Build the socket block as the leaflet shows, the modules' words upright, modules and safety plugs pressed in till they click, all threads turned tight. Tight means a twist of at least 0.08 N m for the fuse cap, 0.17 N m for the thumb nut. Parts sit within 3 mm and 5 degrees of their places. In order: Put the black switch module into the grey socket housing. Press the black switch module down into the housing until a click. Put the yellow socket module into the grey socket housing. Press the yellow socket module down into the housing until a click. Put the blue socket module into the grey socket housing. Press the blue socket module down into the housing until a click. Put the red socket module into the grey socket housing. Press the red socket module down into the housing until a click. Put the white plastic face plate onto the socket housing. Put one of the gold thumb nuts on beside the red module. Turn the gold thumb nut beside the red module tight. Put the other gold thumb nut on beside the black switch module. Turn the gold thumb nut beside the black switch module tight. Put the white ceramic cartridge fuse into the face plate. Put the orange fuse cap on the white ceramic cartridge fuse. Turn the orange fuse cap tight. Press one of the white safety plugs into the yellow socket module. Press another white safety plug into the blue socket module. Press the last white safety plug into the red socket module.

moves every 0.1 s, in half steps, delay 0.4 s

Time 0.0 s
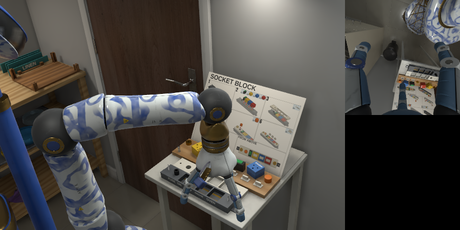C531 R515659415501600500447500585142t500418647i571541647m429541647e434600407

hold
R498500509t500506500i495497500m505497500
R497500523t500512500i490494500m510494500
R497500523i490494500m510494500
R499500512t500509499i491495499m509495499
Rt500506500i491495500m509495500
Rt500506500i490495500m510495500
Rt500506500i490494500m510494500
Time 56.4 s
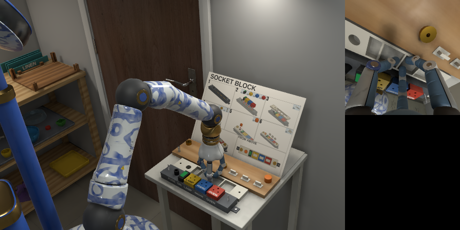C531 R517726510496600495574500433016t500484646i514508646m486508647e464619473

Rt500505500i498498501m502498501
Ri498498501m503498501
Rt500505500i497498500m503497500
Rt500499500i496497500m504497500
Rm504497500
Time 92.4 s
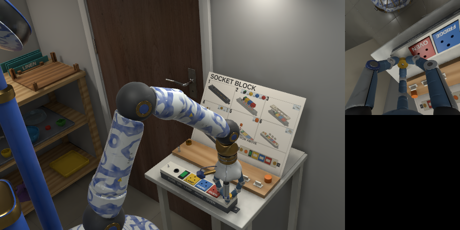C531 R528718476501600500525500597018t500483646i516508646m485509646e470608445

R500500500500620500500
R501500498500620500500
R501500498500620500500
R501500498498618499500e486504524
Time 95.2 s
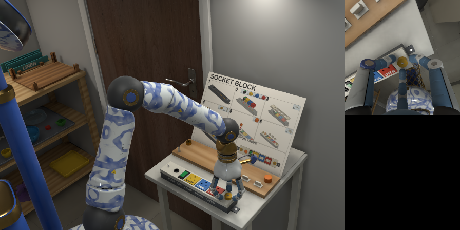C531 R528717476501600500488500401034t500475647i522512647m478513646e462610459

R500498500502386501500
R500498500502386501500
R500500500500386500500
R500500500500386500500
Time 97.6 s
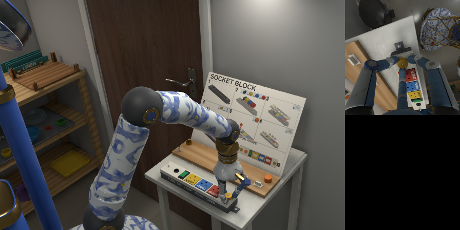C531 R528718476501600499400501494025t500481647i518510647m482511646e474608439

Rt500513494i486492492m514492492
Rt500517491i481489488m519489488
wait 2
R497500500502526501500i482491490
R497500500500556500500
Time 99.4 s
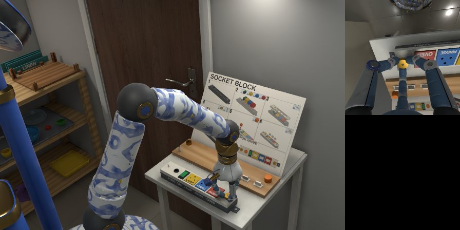C531 R528718476501600500480500598018t500484646i515507646m485509646e471608444

R502500501500610500500
R503500500500610500500e488502521
R503500500500610500500
R503498500498610499500i480494490
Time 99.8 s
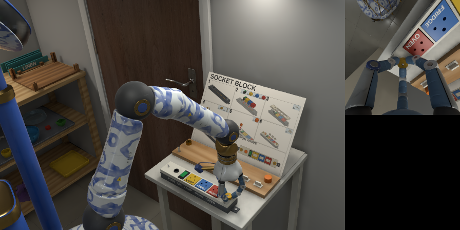C531 R528718476501600500564500577018t500484646i515508646m485509646e469608447

R501498498498602499500
R501500498500594500500
R501500498501588498500
R501498498498578499500i478498490m514483490
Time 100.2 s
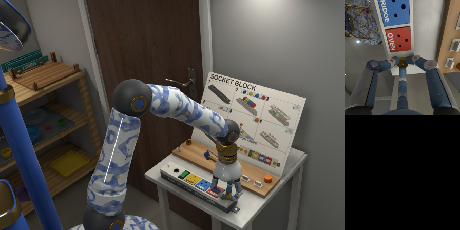C531 R528718476500600500598500518018t500484646i515507646m485509646e467608451

R501498498498556499500
R501498498500532500500i477501489m512481489
R501498498500522500500i477502490m512480489
R501500498500520500500
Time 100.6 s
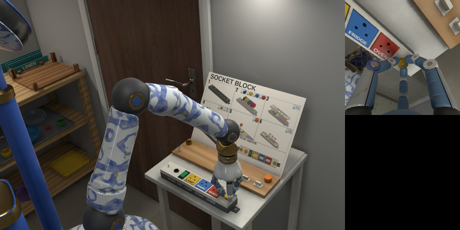C531 R528718476500600500582500443018t500484646i516504646m487512646e466609454

R500500500500496500500i476503490m511478489
hold
Ri476503490m511477489
hold
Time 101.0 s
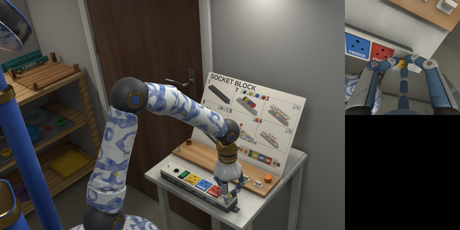C531 R528718477500600500563500422018t500484646i517504646m487513646e465609455

hold
R498500499500516500500i485493491m512478488
R498500499500532500500i486491491
R498500499500540500500i487490492
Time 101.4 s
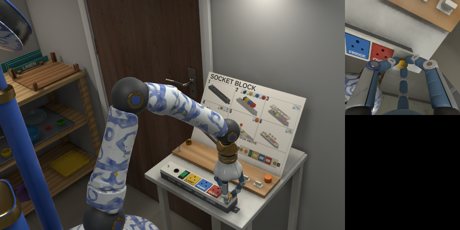C531 R528718477500600500563500423018t500484646i515506646m486512646e465609455

R500500500500542500500
R499500502500540500500
R500500503500536500500
R502500501498526499500t500516491i482490489m513488491
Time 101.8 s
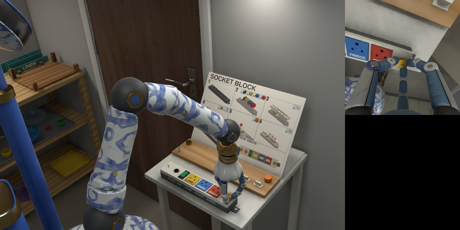C531 R528718476500600500558500419018t500483647i510513645m486511646e465609456

R503500500498516499500t500515492i482488489m514499495
R502500497500508500500t500515492i483486490m508510502
Ri484484489m506513503
Ri484483488m507515503
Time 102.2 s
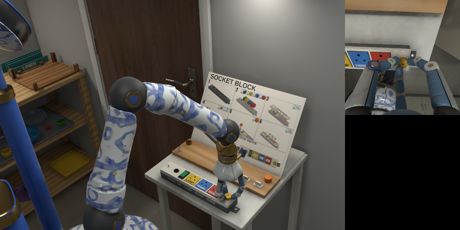C531 R528718477500600501531501405018t500484647i513513646m484497643e464609457

Ri483481487m508516502
R501500498i484480487m509518502
Rm510519502
Ri483482487m512518501
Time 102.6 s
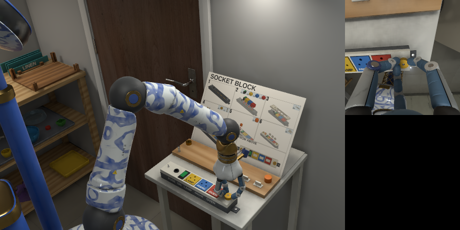C531 R528718477500600501524501403016t500485646i514513646m489491640e464610458

Rt500506497i484486489m511516500
Ri485496493m512506496
Ri485495492m512504495
Rt500501499i487497494m510505496
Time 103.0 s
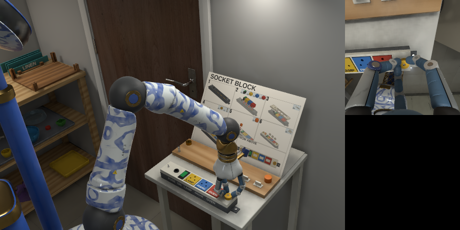C531 R528717478500600501523501403011t500490644i515507645m487494642e464610458

Rt500493502i496501498m503509500
Rt500485504i505506501m494514504
Rt500483505i507508502m491516505
Rt500482505i509509503m489519506
Rt500493502i506509503m490516505
Rt500498500i502504501m496510502
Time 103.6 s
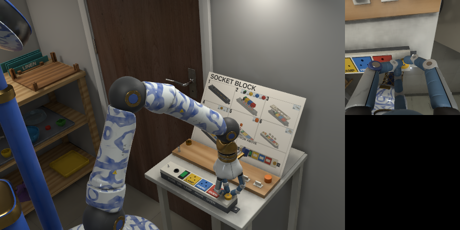C531 R528717478500600501523501403009t500492642i514503644m487494641e463609457

Rt500501500i499501500m501502500
R498498499500482500500
R498496496500456500500t500501500m503497499
R499496494501440498500
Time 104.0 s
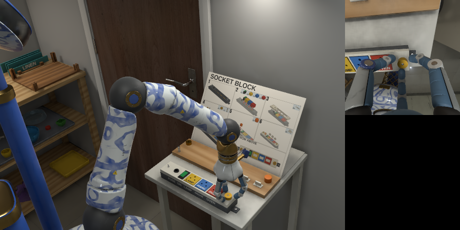C531 R528718477500600501523501403035t500474647i522512646m477511647e464610457

R501498496501436498500t500501500m501499500
R500502500500436500500t500505500i496497500m504498500
R500504500500438500500t500505500m504498500
R500504500500454500500t500505500i496497500m504498500
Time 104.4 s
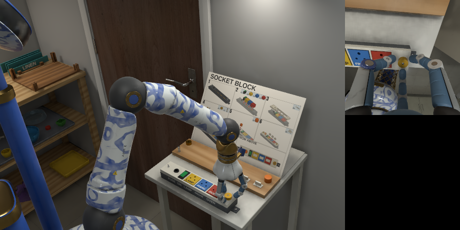C531 R528717476500600500543500410034t500475647i522513647m478513647e464609456

R500502500500478500500t500505500i496497500m504497500
Rt500505500i496497500m504497500
Rt500500499i495497500m504497500
Ri499500500m502499500
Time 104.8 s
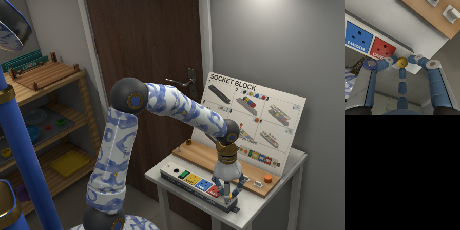C531 R528718476501600501578500437026t500479647i519511647m481511647e465609454

Rt500508497i492496496m508496496
Rt500515495i485492492m514492492
Rt500518492i480489488m519490488
hold
Rm518489489
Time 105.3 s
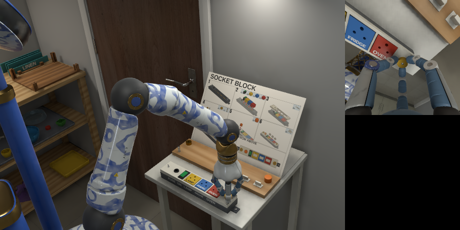C531 R528718476501600501581500441022t500480647i516509647m484509647e465608453

hold
Rt500515493
R500500497500512500500
R500500497500532500500
R501500498500550500500
R501500498500558500500
R500500500500558500500i479493488m516487489
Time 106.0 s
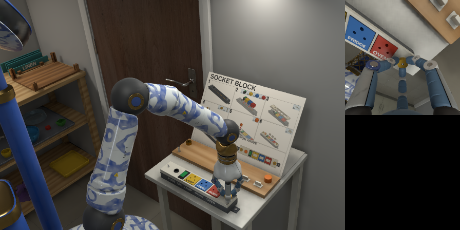C531 R528718476501600501581500441018t500483646i515508647m485508646e465609453

R498500499497552500500i478496489m515485489
R501498498499538502500i477498489m513483490
R501498498500524500500i476499489m512481490
R500498497501514498500i476500489m511480490
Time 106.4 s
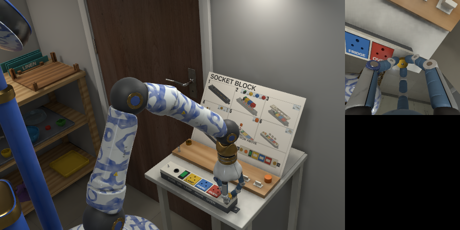C531 R528718476501600501559500420018t500483646i517505646m487511646e465609455

Ri475501489m510479490
hold
Ri474502488m509477489
R500500500t501516492i478497489
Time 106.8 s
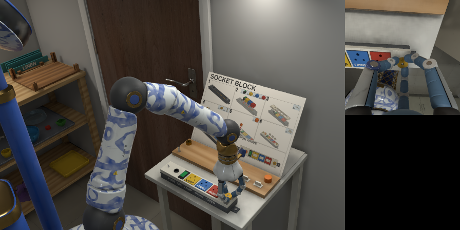C531 R528718476500600501536501407018t500483646i517503646m489513646e464609456

hold
R500500500499504502500t501517492i480493489m508477489
R500500500497512500500
R500500500498520499500
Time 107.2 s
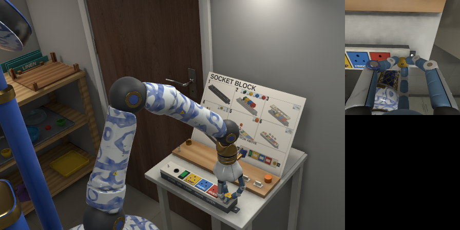C531 R528718476501600501532501405018t500482647i514509646m489512646e464609456

R500500500500522500500
R500500500500520500500
R500500500500516500500
R500500500500512500500
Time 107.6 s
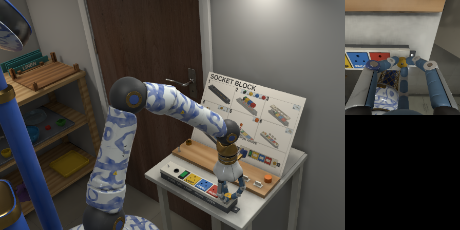C531 R528718476500600500530500405018t500482647i514509646m489512646e464609457

Rt501517492i477494488m512486491
Rt501516491i478492488m514497494
Rt501516491i479490488m508509501
Rt501516491i480488488m506512503
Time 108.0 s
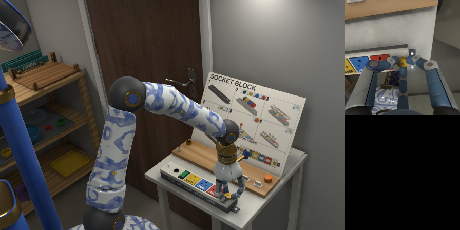C531 R528718476500600501518501402018t500483647i515509646m485504645e463609457

R501500498500500500500t501516491i480487487m507514503
R500500497t501515492i480486487m508515503
Rt501514492i481484487m509516502
Rt501513492i481482486m510517501
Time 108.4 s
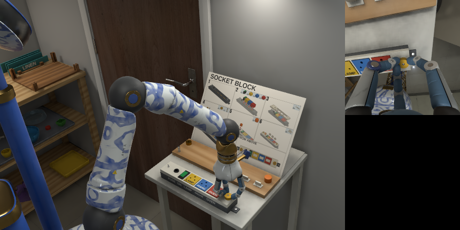C531 R528718477500600501515501401016t500485646i515511647m489491639e463609457

Rt501511494i484487489m508513501
R501502493498494499500t500504499i494494497m503505501
R500504490498486499500t500499501i500501500m499500500
R500502490498478499500t500498500i501501500
R501498493498472499500t500499499i501502500m498502501
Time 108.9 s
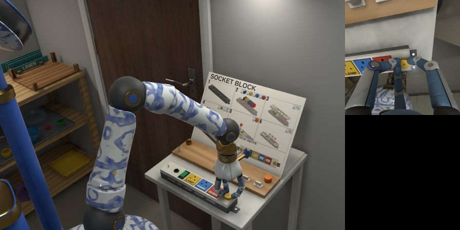C531 R528718477500600501515501401014t500487645i515511647m489493640e463609457

R501492496498468499500t500499499i502502500m497504501
R500484497500464500500t500497499i504503500m494507502
R496474512500474500500t500494500i504501500m489511504
R490466533500482500500t500497501i501498500m495514505
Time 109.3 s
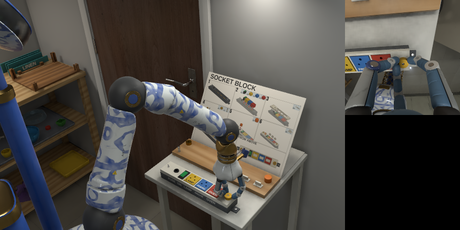C531 R528718477501600501526501403019t500483647i516512647m488490640e463609457

R479476565499462502500t500494501i503499500m495514505
R471492589499432502500m498510503
R468504599500408500500m498506501
R468506599500394500500
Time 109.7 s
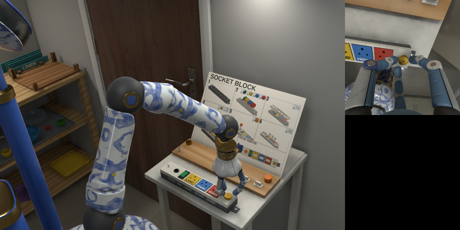C531 R528715477501600501544500410025t500480646i519514647m483497642e463608454

R467506596502388501500m499502500
R468506595502388501500
R468506595502388501500
R468506595502386501500
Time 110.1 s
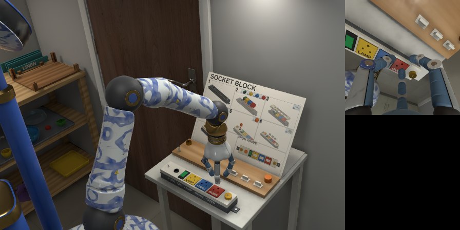C531 R521712496501600500584499446034t500474647i522513647m478511646e461609458

R468508595502386501500
R468506595503388500500
R467508596502388501500
R468508595502388501500
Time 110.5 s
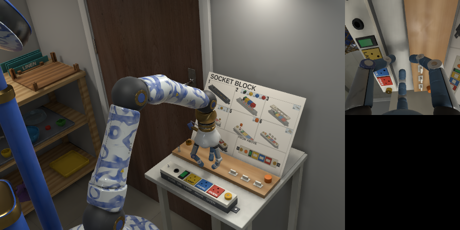C531 R515713516500600499597500525036t500474647i522513647m477513646e464613464

R470508596502386501500
R468506595503390500500
R469508590503410500500
R473508583503436500500
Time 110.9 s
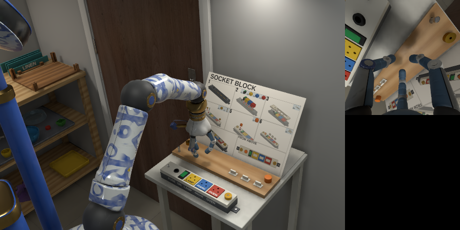C531 R508715537500600499548500588036t500474647i522513647m477513646e468619472

R479508562500466500500
R485508542500486500500
R494508521
R498508509
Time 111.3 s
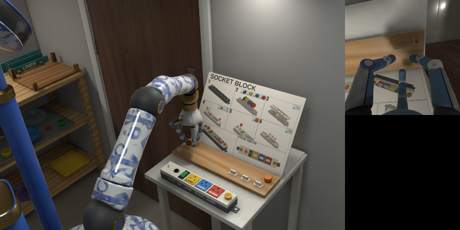C531 R502716556501600500478500598036t500474647i522513647m477513646e472630482

hold
R500502500
hold
hold
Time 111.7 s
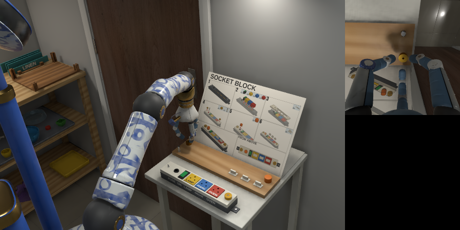C531 R499718564500600499468501595036t500474647i522513647m477513646e471639489

hold
R498514499
R498528499t500503500i497498499m502499500
R501528498t500505500i495497499m504498500
R501518498t500505500m504498500
Rt500505500i496497500m504498500
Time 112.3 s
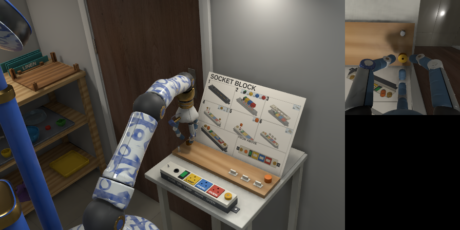C531 R499719564500600500468500595036t500474647i522513647m477513646e471639490

R500504500t500505500i496498500m504498500
Rt500505500i496498500m504498500
Rt500501500i496497500m504498500
Rt500501500i500499500m501500500
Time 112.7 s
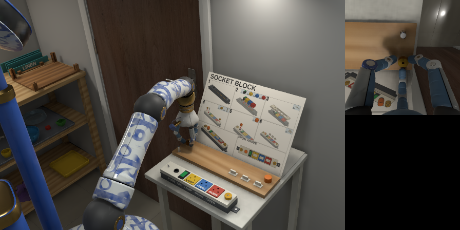C531 R499723564500600500468500595030t500477647i519511646m479512647e472640490

Rt500504498i495497498m505497498
Rt500508496i492495495m509496495
Rt500510495i489493494m511494494
Rt500509496
hold
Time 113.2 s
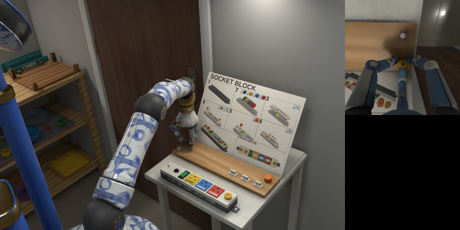C531 R499724564501600500468500595022t500481647i516509647m483509647e472640490

hold
R498480496
R494462488501494498500
R483456466501466498500
R474464446500432500500
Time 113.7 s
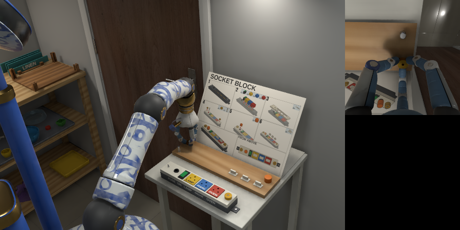C531 R499724564500600500468500595019t500483646i515509646m484509646e472641490

R470476438499406502500
R471486439499392502500e498450448
R472492442499388502500
R472492442500386500500
